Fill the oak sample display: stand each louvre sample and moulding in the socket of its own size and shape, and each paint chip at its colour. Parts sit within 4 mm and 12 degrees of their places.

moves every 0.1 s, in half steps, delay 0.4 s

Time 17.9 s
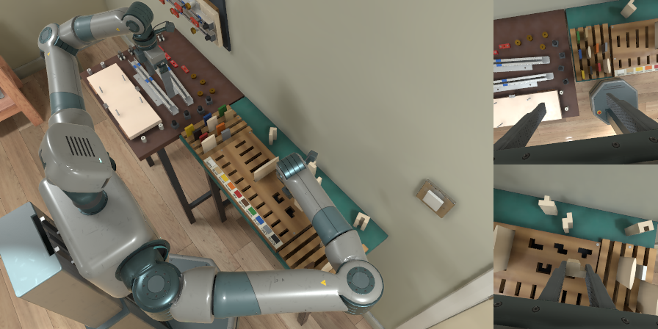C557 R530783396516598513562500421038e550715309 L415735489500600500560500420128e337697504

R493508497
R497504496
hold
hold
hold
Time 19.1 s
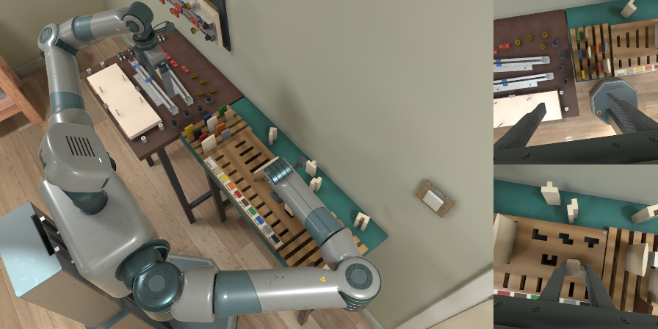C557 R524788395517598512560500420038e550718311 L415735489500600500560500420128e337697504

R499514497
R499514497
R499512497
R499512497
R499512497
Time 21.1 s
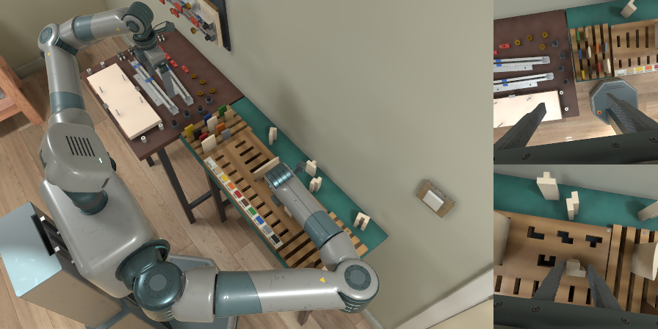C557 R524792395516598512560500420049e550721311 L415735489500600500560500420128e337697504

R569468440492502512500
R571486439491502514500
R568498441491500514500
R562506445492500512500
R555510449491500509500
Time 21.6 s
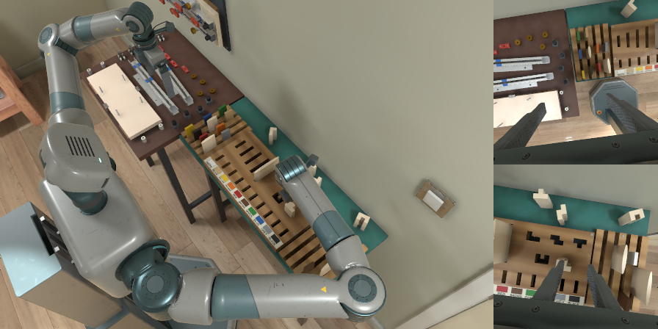C557 R533778388512599509560500420049e550711301 L415735489500600500560500420128e337698504

R548512454492500507500
R546512460495500506500
R539514465496500505500
R532516471496500503500
R524518478
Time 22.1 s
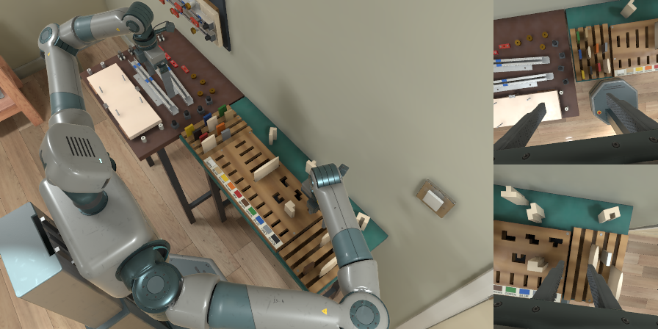C557 R546779377503600503559500420049e549712290 L415735489500600500560500420128e337698504

R517518484
R510514489
R503510495500500500500
hold
hold
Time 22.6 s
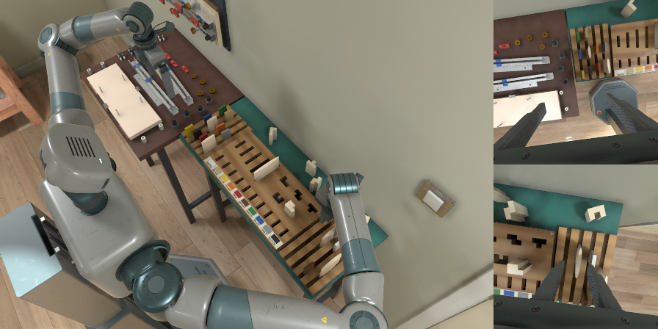C557 R553783371500600500559500420049e548714286 L415735489500600500560500420128e337698504

hold
R499498497500500500475
hold
hold
hold
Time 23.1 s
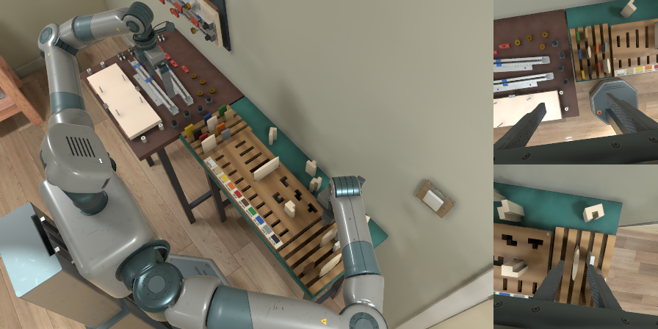C557 R554784371500600500559500420049e548715286 L415735489500600500560500420128e337697504

R500502500
R498514499e501498503
R498528499e501506507
R499538497
R499544497
R499540497
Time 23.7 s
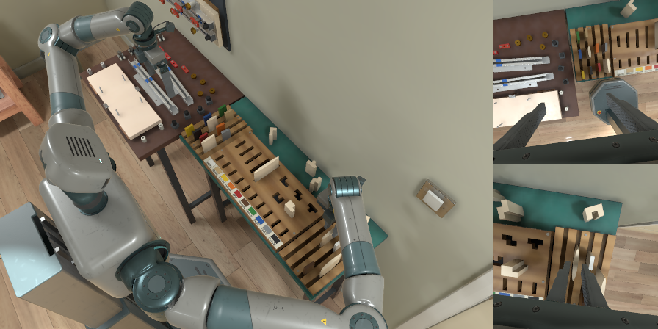C557 R554785371500600500559500420024e548715286 L415735489500600500560500420128e337698504

R498532499
hold
hold
R499500497
hold
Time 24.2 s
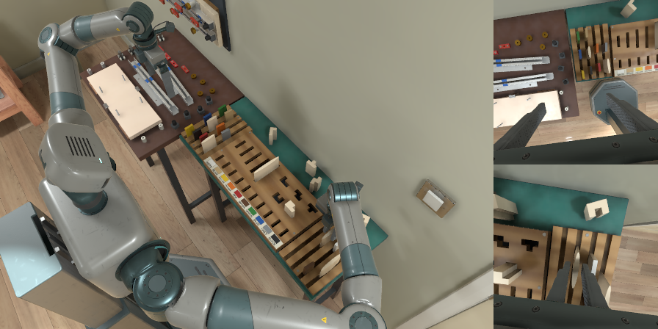C557 R554793371500600500559500420024e548718286 L415735489500600500560500420128e337697504

hold
R498500499500502500476
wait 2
R499498497
R499492497
R498478499
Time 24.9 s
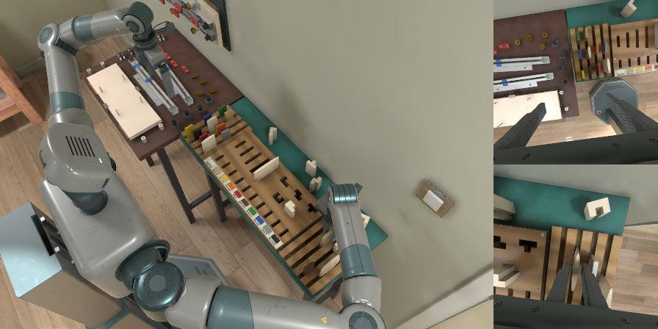C557 R554794371500600500559500419010e548719286 L415735489500600500560500420128e337697504

R494454504
R490426511
R479404525
R466394544
R449402564
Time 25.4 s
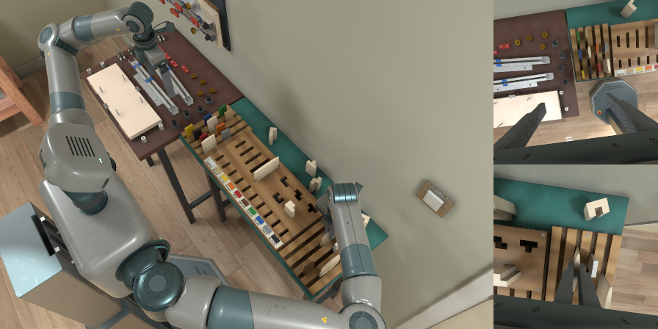C557 R553792371500600500559500419010e548717286 L415735489500600500560500420128e337697504

R437418581e511458589
R427440594e508466604
R422458603e504470613
R419476605
R418484607
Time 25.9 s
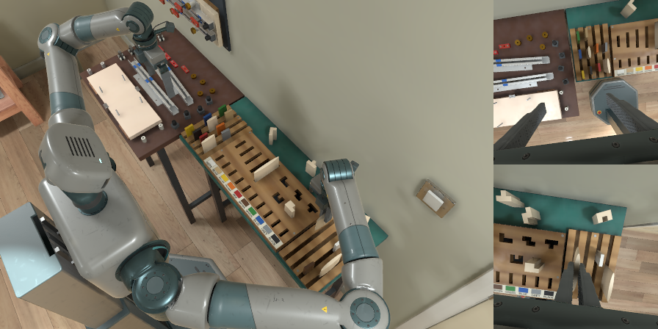C557 R546772381501600500559500419010e550709296 L415735489500600500560500420128e337697504

R418492607502498501500
R418494607
R417494609
R417494609
R418496607e460490621
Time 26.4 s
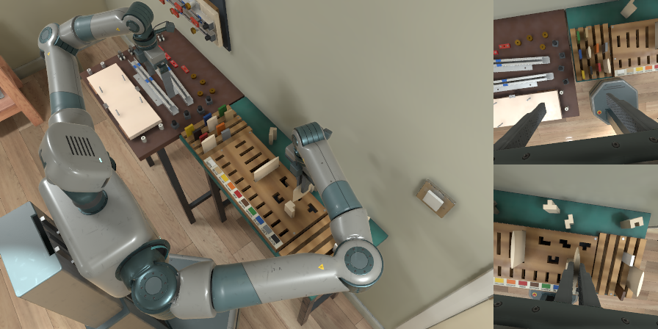C557 R528766404500600499559499419010e549704322 L415735489500600500560500420128e337697504

R419500605
R421506600
R426512595
R433522585
R442532576
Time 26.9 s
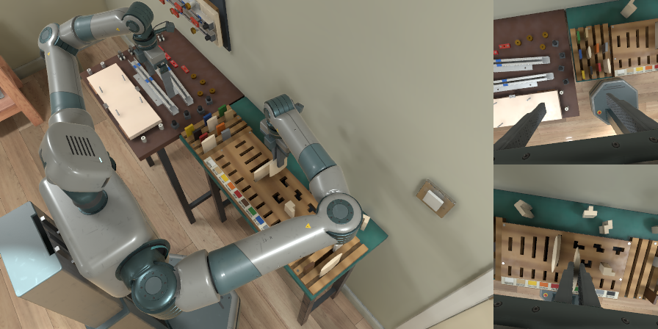C557 R510766428500600499559499420010e541702349 L415736490500600500560500420128e337698504

R450540563
R462548548
R470550535
R481550522
R487544514
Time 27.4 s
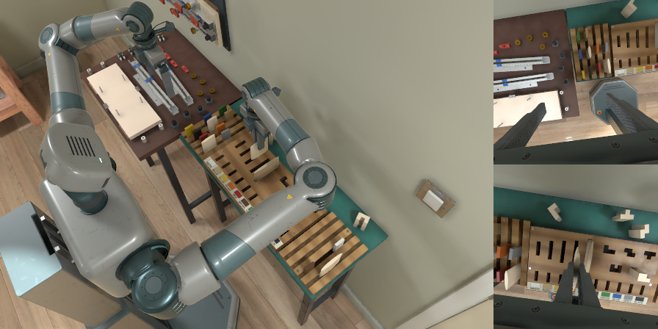C557 R496771447500600499559500420010e530705369 L415735490500600500560500420128e337698504

R493538506
R497528501
R498520499
hold
R499504497
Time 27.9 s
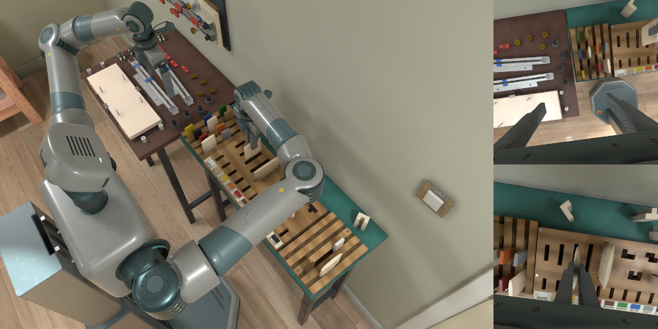C557 R492781452500600500559500420010e526712374 L415735489500600500560500420128e337698504

hold
hold
hold
hold
R499502497
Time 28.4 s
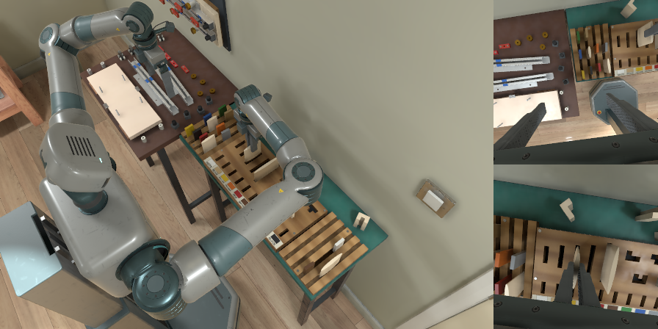C557 R492785453500600500559500420010e526713375 L415735489500600500560500420128e337698504

R499506497
R499510497
R501510498
R502512496
R500512496
R499512497
R499512497
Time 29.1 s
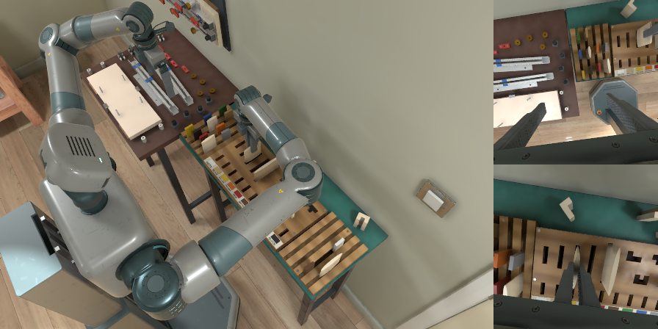C557 R492786453500600500559500420010e526714375 L415735489500600500560500420128e337698504

R499512497
R499512497
R499512497
R499508497
hold
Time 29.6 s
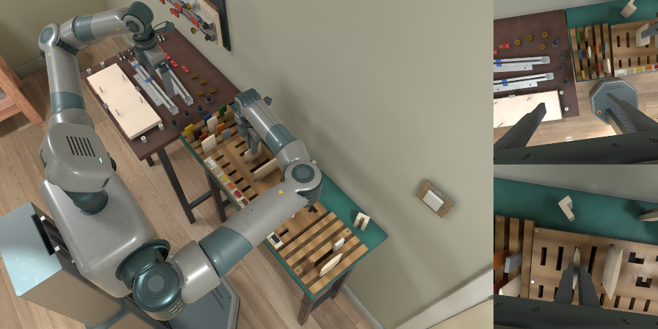C557 R492789453500600500559500420010e526716375 L415735489500600500560500420128e337698504

hold
R499498497500500500540
R499494497500500500540
R502486496500500500540
R507472494501500498510
R528454489503498499500
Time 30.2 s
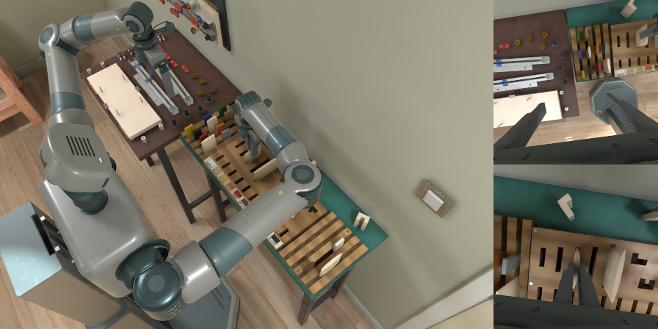C557 R492791453500600500559500420010e526717375 L415735489500600500560500420128e337698504

R552440483503498499500
R584442473504496497500
R606454468505494494500
R618472466506494492500
R620482466506492492500
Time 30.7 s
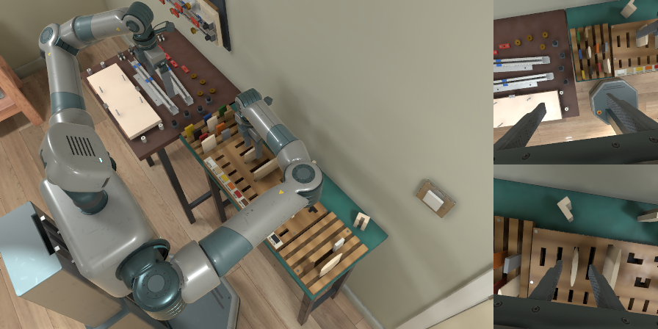C557 R494786452501600501560500420056e528714372 L415736490500600499560500420128e337698504

R616492466506492492500
R608498469506494492500
R598504471506494492500
R590508474
R578514475503496495500
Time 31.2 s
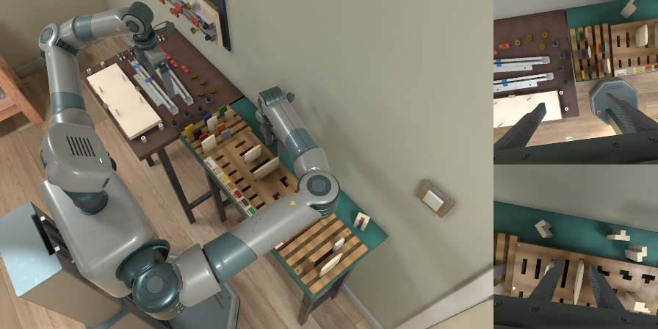C557 R517778446505600505564501423056e537709359 L415735489500600500560500420128e337698504

R568518477503496495500
R555524482
R543526485
R529528490501500498500
R517526493
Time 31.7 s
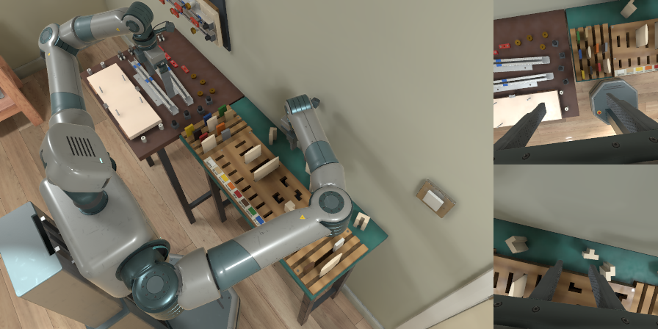C557 R538780441509599508567500425056e541711350 L415735489500600500560500420128e337698504

R509520495
R504514495
hold
hold
hold
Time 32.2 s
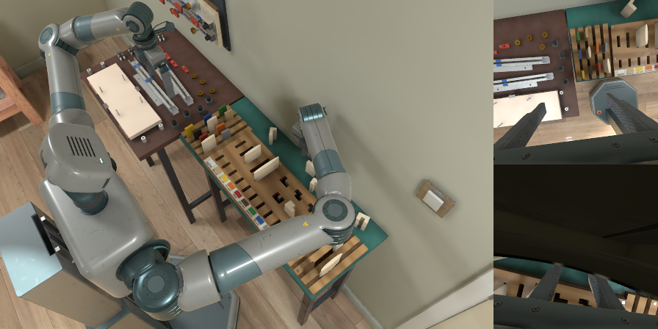C557 R545786439510599509567500426056e542714348 L415735489500600500560500420128e337698504

R499514497
R499528497
R499544497
R499548497
R499542497
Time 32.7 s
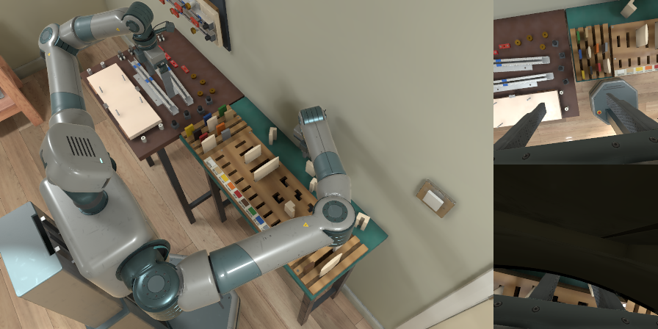C557 R546788439510599509567500426056e542715348 L415735489500600500560500420128e337698504

R499532497
hold
R499506497
hold
hold
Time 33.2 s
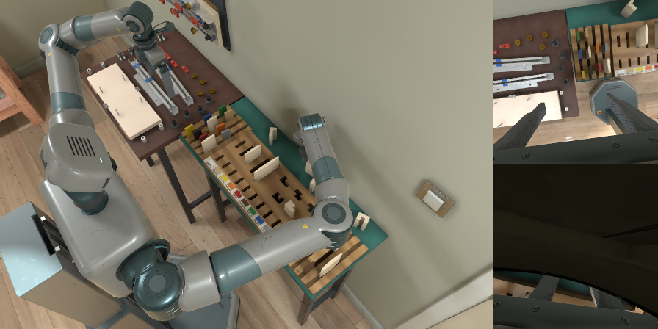C557 R546798439510599509567500426056e542720348 L415735489500600500560500420128e337698504

R499498497500500500460
R499498497500500500460
R499498497500500500460
R499498497500500500490
R499490497500500500490
R500478496502500501490
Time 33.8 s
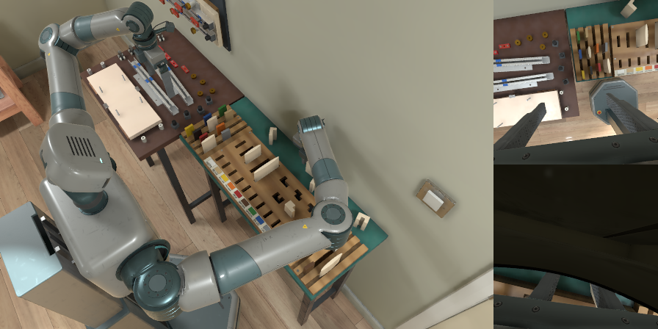C557 R546799439510599509567500426040e542721348 L415735489500600500560500420128e337698504

R501456494502504501500
R499428488500510500500
R499410479500526500500
R498402468500544500500
R497412459500564500500
R498428453500582500500
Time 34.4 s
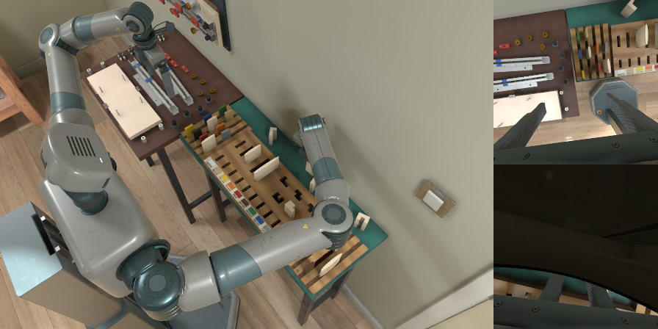C557 R546794439510599509566500425038e542718347 L415736489500600500560500420128e337698504

R498448448499594502500
R497464450499602502500
R496476452499604502500
R496486454500606500500e501486498
R496492454500608500500
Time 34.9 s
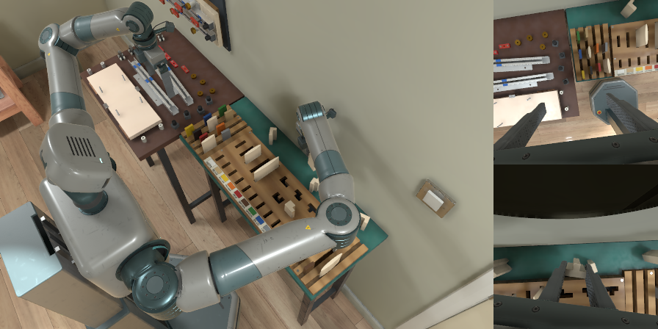C557 R546776432513599505530500405038e544708343 L415735489500600500560500420128e337698504

R496498454500610500500
R495502455500610500500
R495506455498610499500
R494506457500610500500
R493508459500608500500
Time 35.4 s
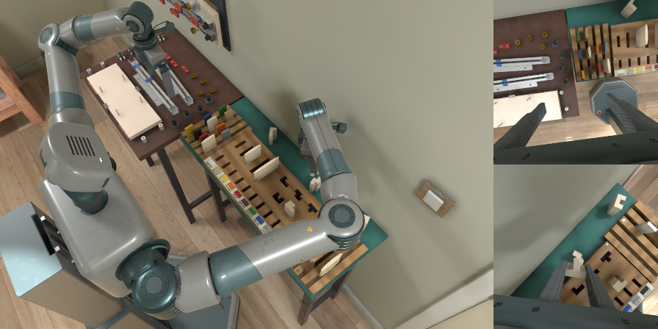C557 R545772422512599494454500411038e545705340 L415735489500600500560500420128e337697504

R493510459500608500500
R493512459500606500500
R493514459500602500500
R495514460500596500500
R493516463499586502500
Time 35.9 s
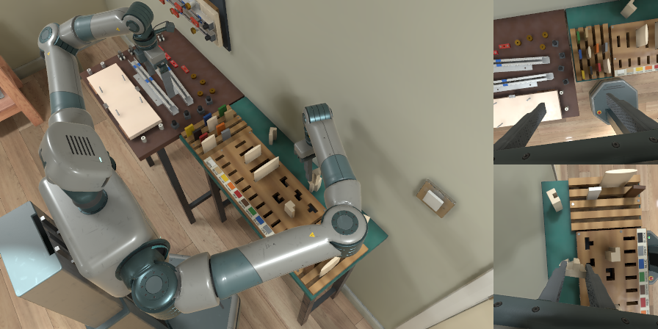C557 R544774413504599487404500474038e546707336 L415736490500600499560500420128e337697504

R495516464499578502500
R496520467500568500500e507512461
R495522469500560500500e506512465
R494524471500550500500e505510467
R497524474500540500500
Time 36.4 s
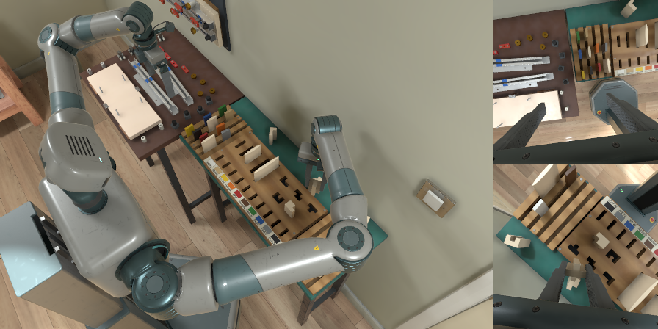C557 R543777405494599488410500544038e548711327 L415735489500600500560500420128e337697503

R497526479500530500500
R499526484500520500500
R498522490500512500500
R499516493
R500510496
